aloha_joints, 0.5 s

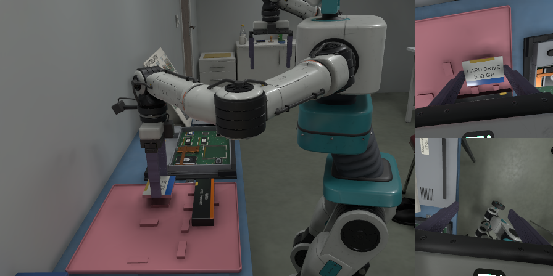R joints 141 86 -110 124 -69 112 -65, 299 -379 219, 0 0 -100, -96 -29 0, 128. L joints 79 68 -79 105 86 -92 54, 439 357 57, 0 0 -100, 29 -96 0, 99. Torso joints 353. Base. Camera 19 1152 503, 32 -88 -35, -94 -32 -4
[1.382, 1.178, -1.377, 1.826, 1.506, -1.602, 0.935, 0.77, 2.452, 1.493, -1.925, 2.165, -1.204, 1.962, -1.129, 1.00, 0.353, 0.000, 0.000, 0.000]

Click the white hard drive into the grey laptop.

[1.418, 1.008, -1.338, 1.960, 1.535, -1.694, 1.237, 0.67, 2.452, 1.494, -1.925, 2.165, -1.204, 1.962, -1.130, 1.00, 0.354, 0.000, 0.000, 0.000]
